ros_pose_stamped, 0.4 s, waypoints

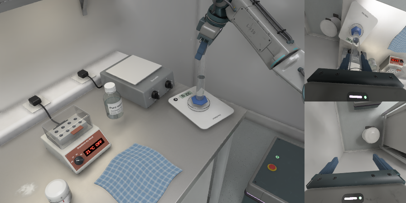R 725 -239 284, 0 0 -100, 0 100 0, 110. L 498 405 245, 31 5 -95, -17 99 0, 32. Camera 135 1076 649, 52 -58 -63, -77 -63 -5
right_pose: {position: {x: 0.7252, y: -0.2388, z: 0.2838}, orientation: {x: 0.000, y: -1.000, z: 0.001, w: 0.000}}
right_gripper: {position: 0.1100}
left_pose: {position: {x: 0.4984, y: 0.4051, z: 0.2449}, orientation: {x: -0.085, y: 0.984, z: 0.013, w: 0.157}}
left_gripper: {position: 0.0323}

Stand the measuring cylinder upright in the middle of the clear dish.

left_pose: {position: {x: 0.4973, y: 0.4053, z: 0.2281}, orientation: {x: -0.085, y: 0.984, z: 0.013, w: 0.157}}
left_gripper: {position: 0.0235}
